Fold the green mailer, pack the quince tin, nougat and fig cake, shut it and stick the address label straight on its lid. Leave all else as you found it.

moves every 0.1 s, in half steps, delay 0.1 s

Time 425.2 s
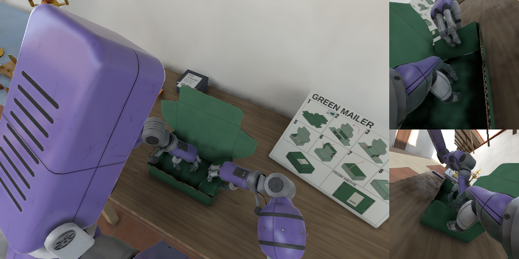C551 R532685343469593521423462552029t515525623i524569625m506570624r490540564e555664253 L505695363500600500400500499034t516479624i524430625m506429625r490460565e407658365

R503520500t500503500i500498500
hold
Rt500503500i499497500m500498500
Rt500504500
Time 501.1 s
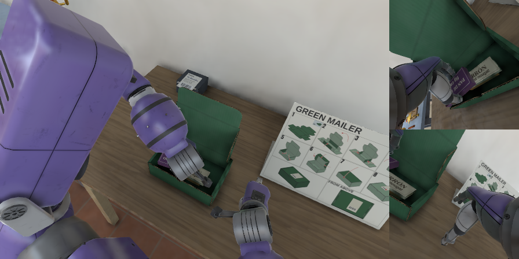C551 R551670321508598515545483588096t515488623i524604625m506606625r490540566e537636217 L502668355465592515459499409049t514485624i523421625m506421625r490457556e457592368

L535550520501512498500e507570517
Re500500500 L513556517e504562515
L503554510e504554508
L499546504e499544509
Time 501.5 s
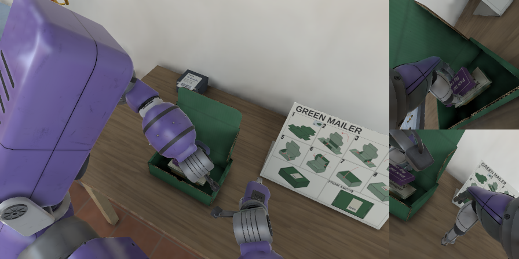C551 R551670321508598516545483588096t515488623i524604625m506606625r490540566e537636217 L509679358466592518452500413049t514486624i523421625m506421625r490457556e458606370

L500534503e497536508
L500520503e499528504
Re501494498 L500508500
hold
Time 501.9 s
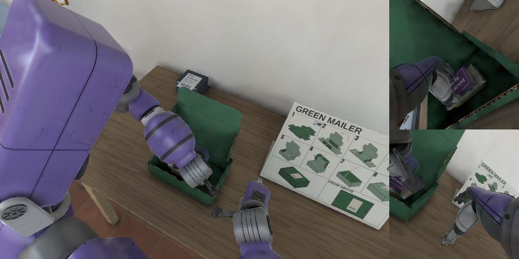C551 R550670321508598515545483588096t515488623i524604625m506606625r490540566e537636217 L509685359467593518452500412049t513486624i523421625m506421625r490457556e458611371

hold
hold
hold
Lt504460488
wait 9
Lt502479497i500509499m500512497
Lt499500500i500501500m500501500
Lt500501500i500499500m500499500
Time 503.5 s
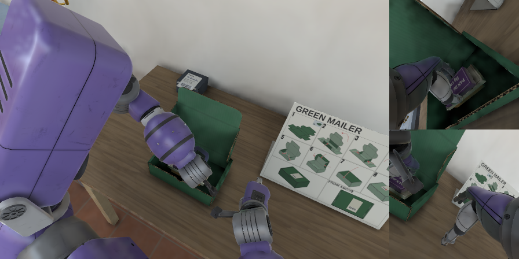C551 R550670321508598516545483588096t515488623i524604625m506606625r490540566e537636217 L510685359467593519452501412051t513487625i523421625m506421625r490457556e458611371

Lt500501500i500498500m500498500
Lt500501500i500498500m500498500
Lt500502500i500497500m500498500
Lt501508499i500492500m500492500r500501504
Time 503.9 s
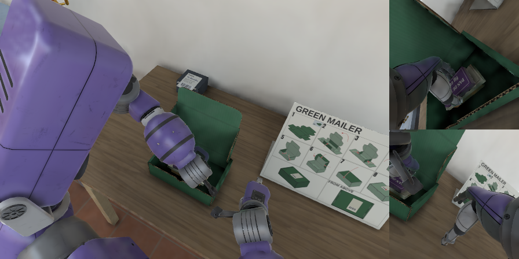C551 R551670321508598516545483588096t515488623i524604625m506606625r490540566e537636217 L509686359467593518452500412056t513489625i523418625m506418625r490457556e458611371

Lt502510500i500489500m500489500r500502506
Lt502507500i500493500m500492500r500502508
Li500498500m500498500
Lt501499500r500501504
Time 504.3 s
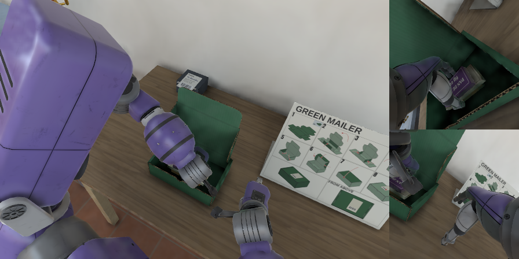C551 R551670321508598516545483588096t515488623i524604625m506606625r490540566e537636217 L509686359467593518452500412074t515498624i523409626m506409625r490460564e458611371

Lr500500502
L500494500t500499500
L500484500r500500501
L500470500
L499452502
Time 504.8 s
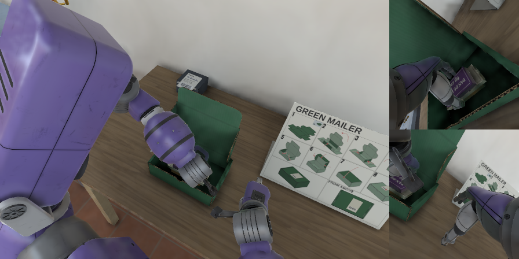C551 R551670321508598515545483588096t515488623i524604625m506606625r490540566e537636217 L509683358467593518452500413072t515497624i523409626m506410625r490460566e458609372

L500442500
L500438500
L500446500
L500462500
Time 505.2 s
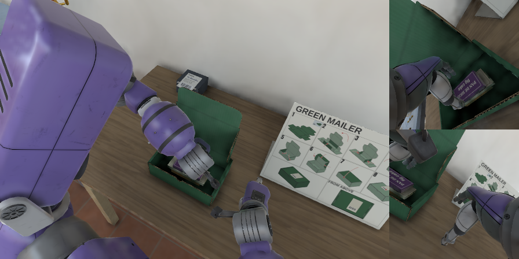C551 R551670321508598516545483588096t515488623i524604625m506606625r490540566e537636217 L509670359467593518452500413072t515497624i523409626m506410625r490460566e456603373

L500480500e496480499
L500492500e500488497
hold
hold
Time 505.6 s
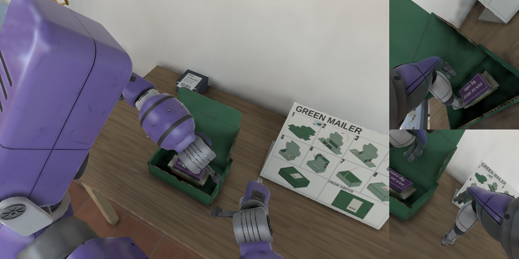C551 R550670321508599515545483588096t515488623i524604625m506606625r490540566e538636217 L509667358467593518452500412072t515497624i523409626m506410625r490460566e455601372

hold
hold
L500500500 B498498501
B492492503
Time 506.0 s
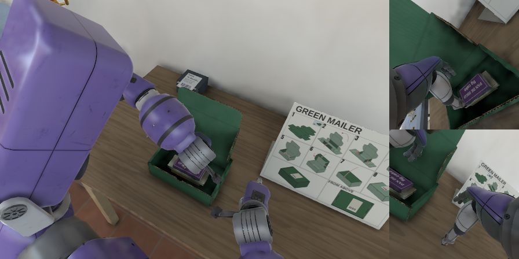C551 R551670321508598515545483588096t515488623i524604625m506606625r490540566e538636217 L509667358467593518452500412072t515497624i523409626m506410625r490460566e455600372

B484483505
B476475507
B471471509
B471471509
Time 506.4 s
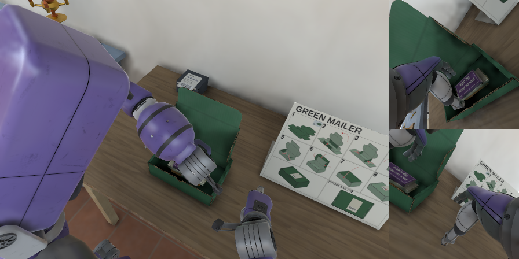C551 R551670310507598516543483589096t515488623i524604625m506606625r490540566e540636206 L509666347467593518453500411072t515497624i523409626m506410625r490460566e454600359

B473473509
B479479507
B486485505
B494494502
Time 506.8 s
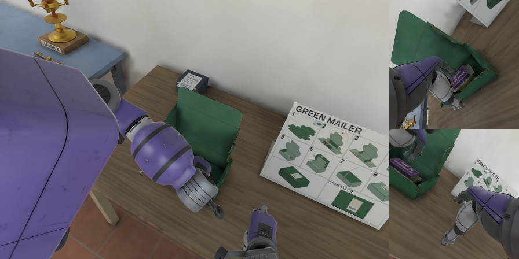C551 R551670299507598516541482590096t515488623i524604625m506606625r490540566e542636195 L508666334466593517455500410072t515497624i523409626m506410625r490460566e453600346

hold
hold
hold
hold
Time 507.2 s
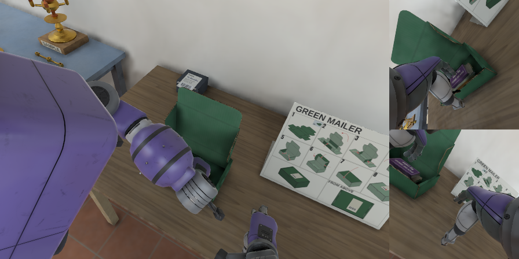C551 R550670299507598516541483590096t515488623i524604625m506606625r490540566e542636195 L507667335466593517456500410072t515497624i523409626m506410625r490460566e453600346

hold
hold
hold
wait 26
L498488509501502496500t500495500i500504500m500505500
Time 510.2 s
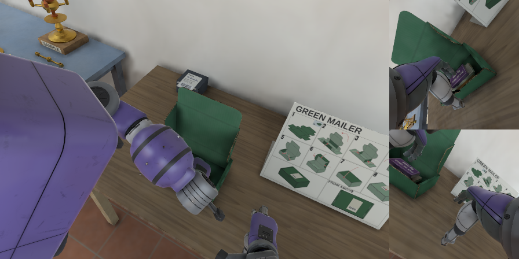C551 R550670299507598516541483590096t515488623i524604625m506606625r490540566e542636195 L508667335466593517455500410072t515497624i523409626m506410625r490460566e453600346

R499500502 L495472519502504491500t500489500i500510500m500511500
R496496515499502504500 L492446537504506482500t500488500i500511500m500512500
R492492532500504510500 L486424553507510475500t500489500i500511500m500512500
R485490562499510517500 L485412564508512471500t500490500i500512500m500512500e416452538
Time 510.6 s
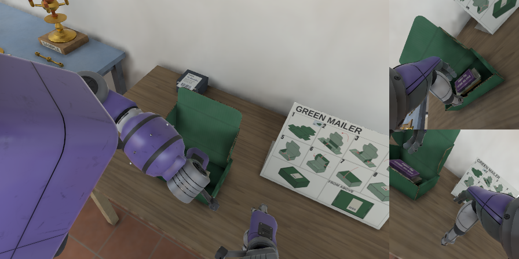C551 R550669302504599516543484589096t515488623i524604625m506606625r490540566e543640199 L506656342479595521451509413049t515485624i523421626m506422625r490460566e443594352

R474492591499514524500 L485404567509512469500t500491500i500511500m500505500e406452535
R466492614496516530500 L483402570508512468500t500492500i500506500m500505500e400466533
R465494622497516533500 L483404570508512468500t500497500i500503500m500503500e399474528
R466500618498516532500 L490406571508510471500t500501500m500501500
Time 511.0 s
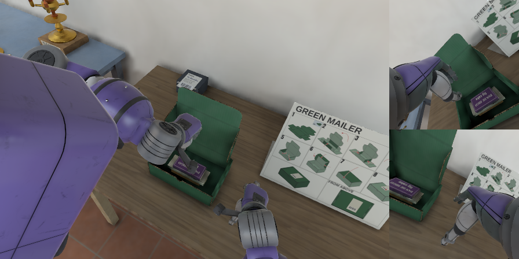C551 R543668325483597515555497584096t515488623i524604625m506606625r490540566e544653229 L504635358505596528448526419030t515476625i523431626m506430626r490460566e422586360

R469510600499514527500 L500414568507508475500t500495499i500504499m500503499r500500499
R480528571501510518500 L520430569505500481500t500498500i500501500m500501500r500499500
R490540538500506510500 L538452568503494490500t500496499i500502499m500503499r500500499e509492495
R498546516501504506500 L548472566501492496500t500501500i500499500m501500500r500500501
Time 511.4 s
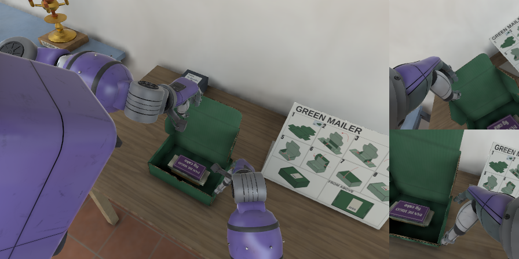C551 R537673342469594515561507579096t515488623i524604625m506606625r490540566e539657246 L508619373518593531451536420026t515474624i523433625m506432625r490459566e415585361

R502542504 L547490560497492500500
R500530500 L534504547
R500518500 L519506530497498500500m500499500
L509506515
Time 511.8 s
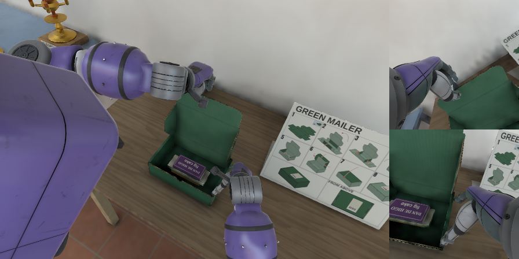C551 R537678343469594516561507579096t516487622i524604625m506606625r490540566e538659245 L516618384516594529454534418027t515474624i523432625m507432625r490460566e421586360

R498512499 L503504505
hold
hold
Rt498502500
Rt498503500
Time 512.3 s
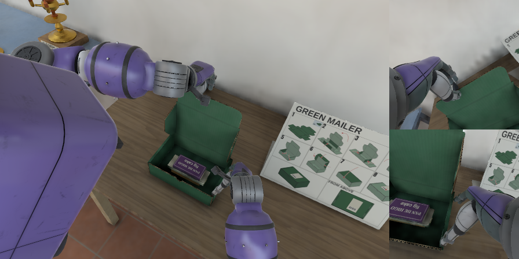C551 R537678343468594515561508579096t516487622i524604625m506606625r490540566e538659245 L516618384517594529454534418027t515474624i523432625m507432625r490460566e422587360

hold
Rt498505501
Rt498506501
Rt498507502
Rt497507502
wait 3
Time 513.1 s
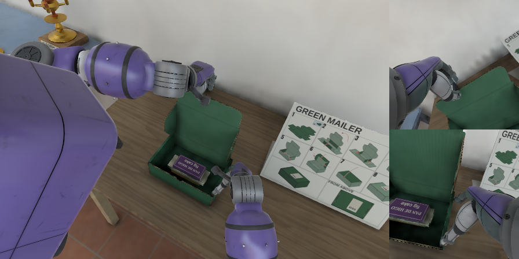C551 R537678342468593515561508579096t516488622i524604625m506606625r490540566e538659245 L516618384517594529454534418027t515474624i523432625m507432625r490460566e422587360

Rt497506501
hold
Rt496505500
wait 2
Rt496505501i500502499
hold
Ri500503499
hold
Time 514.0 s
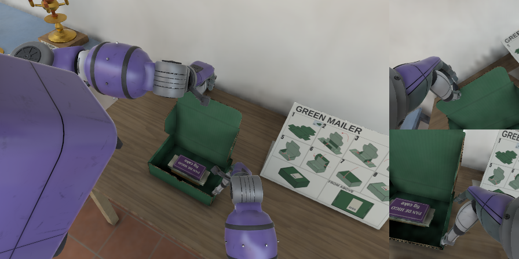C551 R537678343468594515561508579096t516487622i523603625m506606625r490540566e538659245 L516618384517594529454534418027t515474624i523432625m507432625r490460566e422587360

Rt496506501
Ri500501500
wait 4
Rt495505501
hold
hold
hold
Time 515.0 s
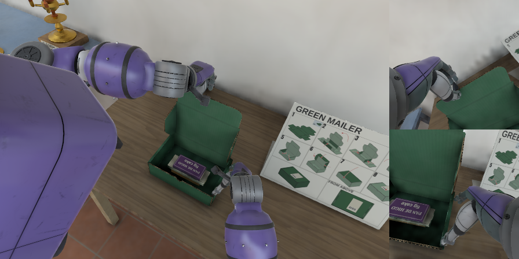C551 R537678343468593515561508579096t515487622i523606624m506606625r490540566e538659245 L516618384517594529454534418027t515474624i523432625m507432625r490460566e422587360

hold
Rt496506501
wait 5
Ri501499500
hold
hold
hold
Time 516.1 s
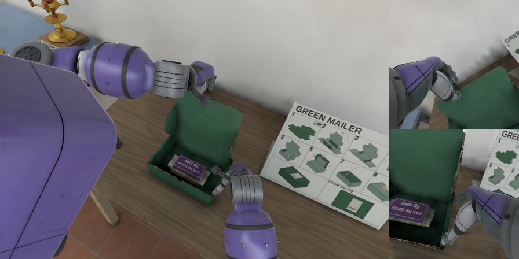C551 R537678342468593515561509579096t515488622i524606624m506606625r490540566e538659245 L516618384517594529454534418027t515474624i523432625m507432625r490460566e422587360

hold
Rt497505501
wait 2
Ri500499500
Ri500498501
Ri500496501
Ri500495502
Ri500495501
Ri500495501
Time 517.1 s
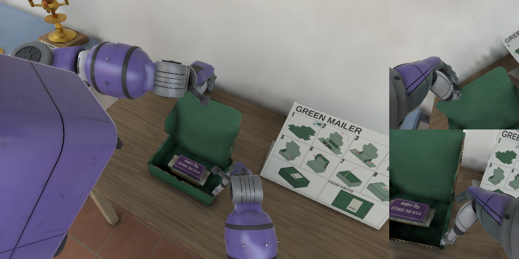C551 R537678342468594515561508579096t515487622i524603625m506606625r490540566e538659245 L516618384517594529454534418027t515474624i523432625m507432625r490460566e422587360

Ri500496501
Ri500495501
Ri500495501
R500516500 L500512500t500496500i500504500m500504500
R500520500i500495501 L500528500
R498522499 L500538500m500504500
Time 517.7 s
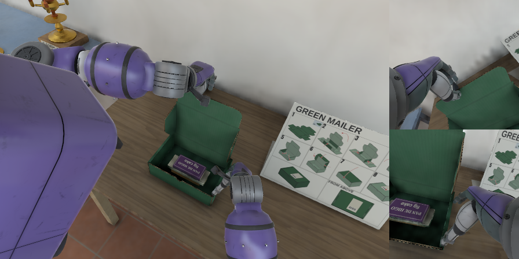C551 R537678342468593515561508579096t516487622i523596626m506606625r490540566e538659245 L516620384517594529454534418024t515473624i523434625m507433625r490460566e421588361

Rt495506500i500497501 L502540501t500497500i500504500m500504500e500508503
Rt494506500 L502528501t500497500i500504500m500504500e502504501
Li500504500m500504500
Rt493506501i501500500 Lt500497500i500504500m500505500
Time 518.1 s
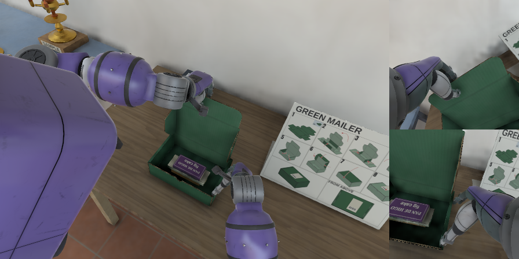C551 R537678342467593515561509579096t517487622i523594627m506606625r490540566e538659246 L516627384517594529454534418015t515469624i523439625m507438625r490460566e421590361

Ri501501500 Lt500497500i500504500m500504500
Ri501502500 L497502495511500496500t500497500i500504500m500505500
L491504485528500487500t500496500i500505500m500505500
Ri500503499 L487506477543500478500i500505500m500505500
